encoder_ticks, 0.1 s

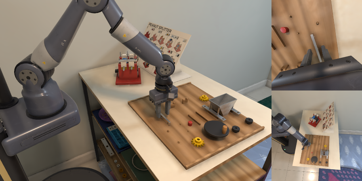R joints 41 51 82 0 47 62, 435 -320 888, 1 0 -100, -98 22 -1, 34. Torso joints 550. Base. Camera -96 -794 1423, 54 67 -51, 76 -65 -3
2510,2623,2978,2053,2586,2752,34,550,0,0,2048

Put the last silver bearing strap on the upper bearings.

2515,2626,2996,2053,2565,2747,34,550,0,0,2048
